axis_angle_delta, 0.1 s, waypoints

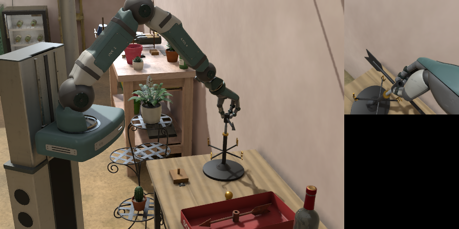R 456 461 259, -6 10 -99, 78 63 2, 13, tips 15 31 124, 24 58 126, 5 60 125. Base. Camera 776 -1085 897, -31 87 -38, 94 34 0

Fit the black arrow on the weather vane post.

position: -0.1 0.1 -0.9; rotation: 0.84 -0.07 -0.53 0.8; gripper: 0.0; thumb: 0.3 2.6 -1.0; index: -0.3 -1.6 -0.6; middle: 0.0 -1.2 -0.6
base: 0.1 0.0 0.0
